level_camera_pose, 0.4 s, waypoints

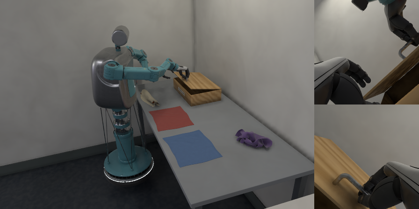R 181 790 2073, 27 96 7, 92 -28 27, 0, tips 15 41 123, 21 51 125, 5 47 124. L 57 806 2223, 79 57 23, -55 82 -16, 45, tips 15 -16 124, 21 -76 125, 4 -77 125. Base. Camera 963, -4 44 90, 100 8 0
R545698768527596507592472527000t500500500i500500500m500500500 L514702806579557523445582484045t500500500i500500500m500500500 B500500500

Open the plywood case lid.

R548691769529595508592470526000t501513495i499491496m500497499 L514701806579557523445582484045
